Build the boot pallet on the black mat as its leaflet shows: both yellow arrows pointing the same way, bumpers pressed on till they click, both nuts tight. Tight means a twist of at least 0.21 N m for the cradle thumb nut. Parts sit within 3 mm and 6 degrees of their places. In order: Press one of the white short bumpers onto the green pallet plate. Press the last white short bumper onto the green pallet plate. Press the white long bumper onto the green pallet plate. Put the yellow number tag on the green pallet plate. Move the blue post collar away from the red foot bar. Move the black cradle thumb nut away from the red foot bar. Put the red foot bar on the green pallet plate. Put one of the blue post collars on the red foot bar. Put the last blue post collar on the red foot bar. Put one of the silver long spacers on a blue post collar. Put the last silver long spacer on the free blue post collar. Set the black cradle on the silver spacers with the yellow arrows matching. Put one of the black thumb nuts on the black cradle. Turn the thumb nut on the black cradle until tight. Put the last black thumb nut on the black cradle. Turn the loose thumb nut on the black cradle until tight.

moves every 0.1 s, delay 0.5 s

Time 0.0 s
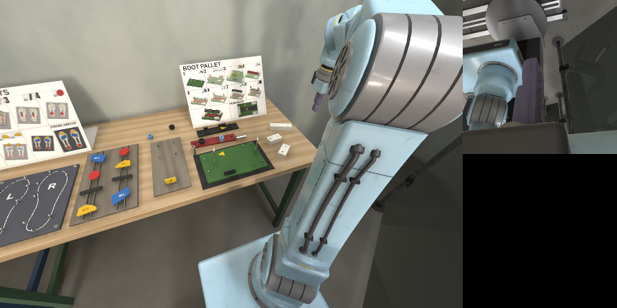C547 R565577371500600501594500534072e540519293

hold
R499505501500502500500
R497514503500506500493
R494528507500513500500
R491541510500519500494
R489551512500523500500
R488554513500525500495
R487555513500526500500
R487554513500526499495
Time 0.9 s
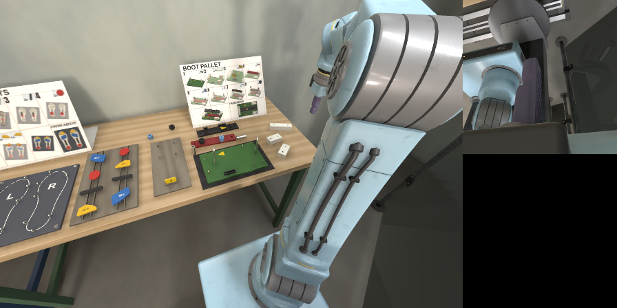C547 R564581372500600501596500528065e540519294

R488553513500525499500
R489552513500524500500
R490543510500520500500
R493530507500514500500
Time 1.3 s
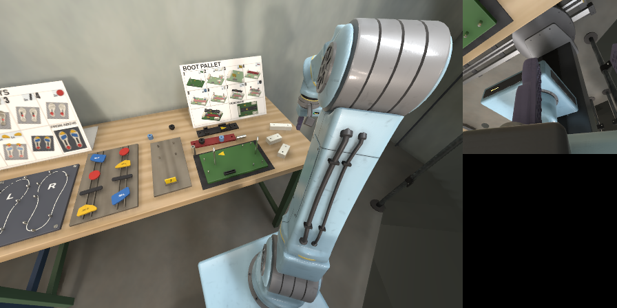C547 R559603377499600500600501493054e540521302

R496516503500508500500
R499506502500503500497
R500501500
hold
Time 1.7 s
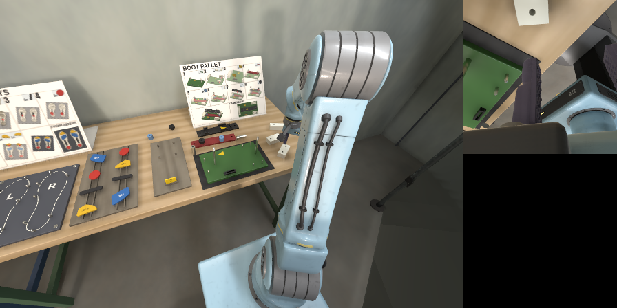C547 R554626383500600500590500457049e539527317

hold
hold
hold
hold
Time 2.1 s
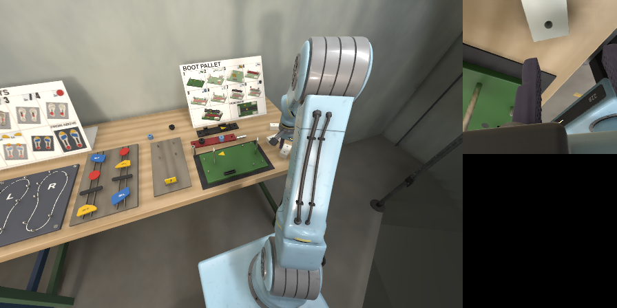C547 R552632384500600500586500448046e539530323

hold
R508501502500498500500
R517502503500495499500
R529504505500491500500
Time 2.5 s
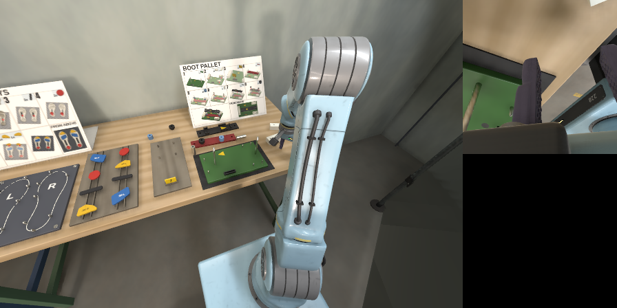C547 R553632384500600500586500448046e538530323

R535505506500488500500
R532505506500489500500
R522504504500493500500
R511502502501497500500
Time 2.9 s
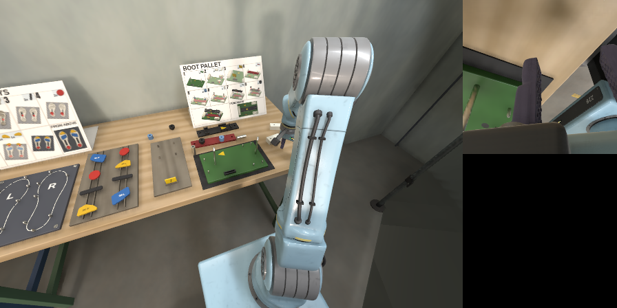C547 R555633385500600500587500450046e539530323

hold
hold
hold
R502504505
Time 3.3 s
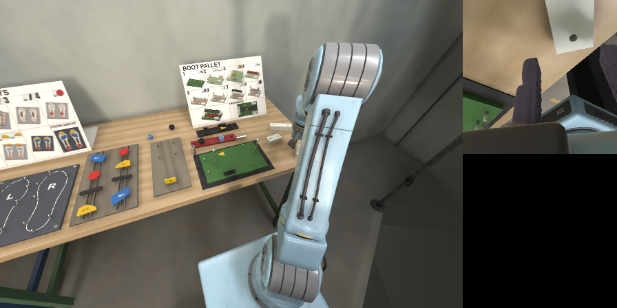C547 R568635387500600500593500464046e546533326

R504510509499500500500
R505517509
R505521507
R503517504
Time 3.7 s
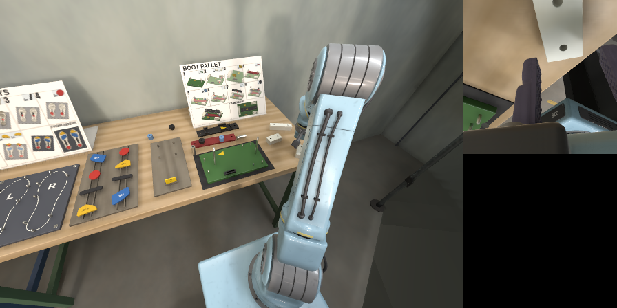C547 R570635387500600501594500466046e548533327

R502511501
R501505499
hold
hold
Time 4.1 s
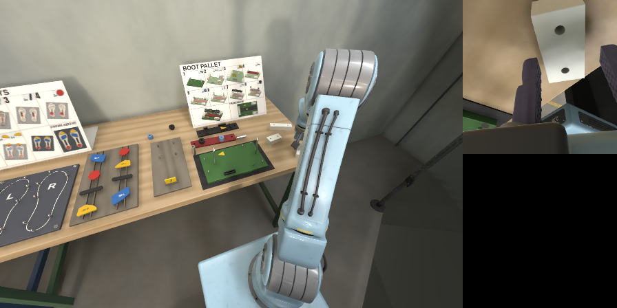C547 R571640390500600499594500466046e549536331

R500500500500500500460
R500500500500500500460
R500500500500500500460
R500500500500500500464
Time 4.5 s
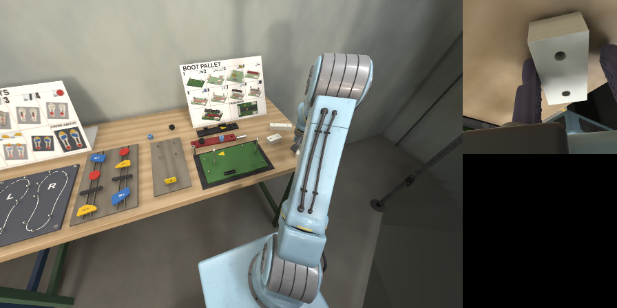C547 R572645391500600500594500466046e551539334

hold
hold
hold
hold
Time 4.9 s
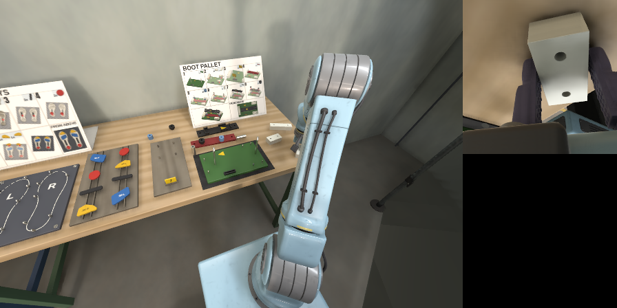C547 R572645391500600500594500466034e551539334

R499494499500501500500
R496488498500503500500
R486481492500509500500
R474477485500516500500
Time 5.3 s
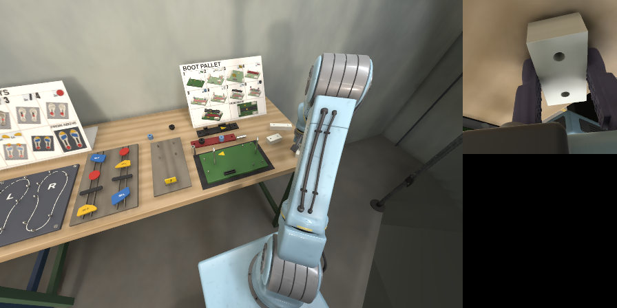C547 R572645391500600500594500466033e551539335

R462476478500524500500
R455480474500529500500
R451483472500531500500
R450486471500532500500
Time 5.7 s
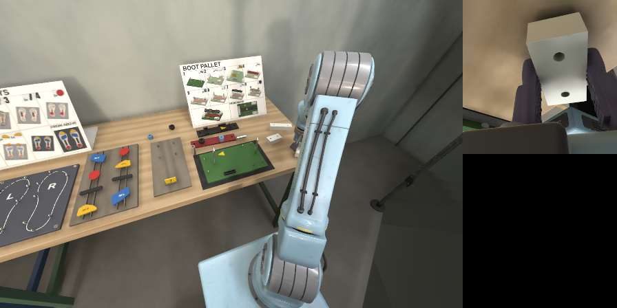C547 R571641390500600500593500462033e550538333

R453492472499530500500
R459499476499526500500
R474503485499517500500
R487505492500509500500
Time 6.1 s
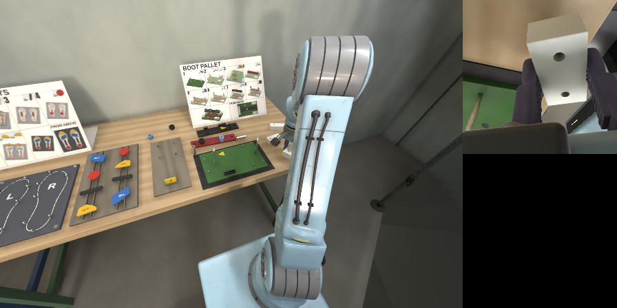C547 R554632380500600500572500431033e538529322

R495503497
R498501499500501500500
hold
hold
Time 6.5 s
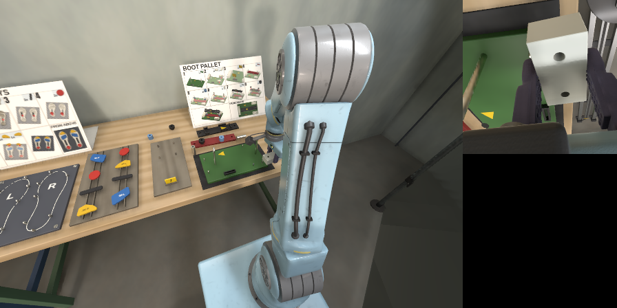C547 R535629369500600500539500408033e528524310

R499495501
R496492504
R487500509500500501500
R479511514
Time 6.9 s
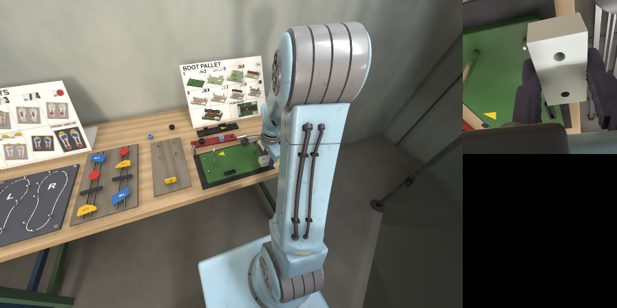C547 R533630368500600500534500406033e527523309

R481515513499500501500
R489513507
R496508503
hold
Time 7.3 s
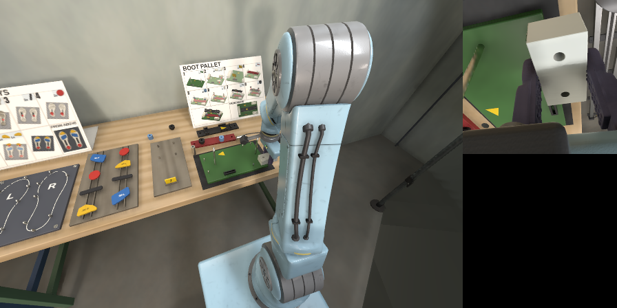C547 R532628369500600500534500406033e527523309

hold
R500499500
R500500500
R500502500
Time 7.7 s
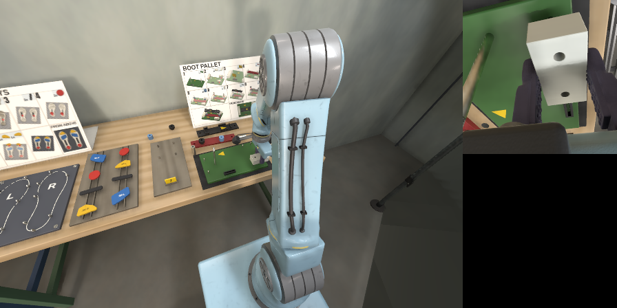C547 R525634374498600499534499406033e523526315

R500505500
R499508500501501500500
R500510499
R500512499
R500512500
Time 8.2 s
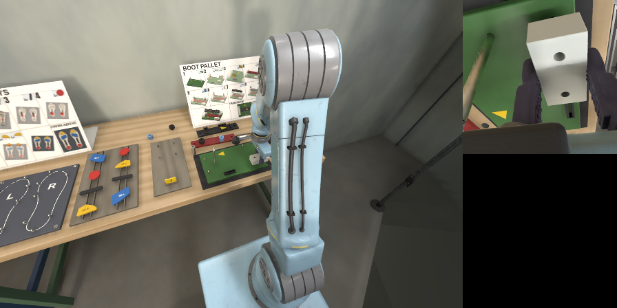C547 R525635374498600499534499406033e523527316

R500510500
R500506500
R500505500
R500504500
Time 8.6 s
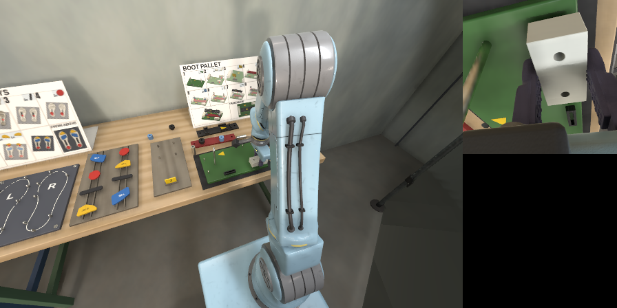C547 R525638374498600500533500406033e523528318

R500501500
R500498500
R500497500
R500497500500500501500
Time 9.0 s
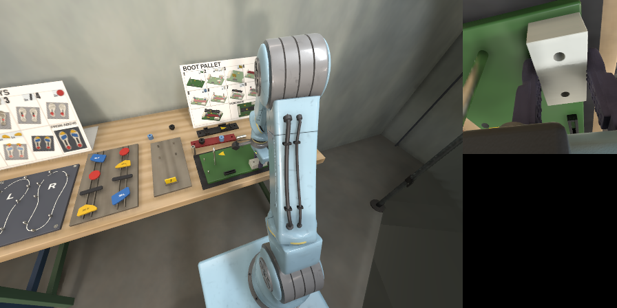C547 R525641374499600500533500406033e522529320

hold
hold
R500497500500500501514
R500497500500500501509
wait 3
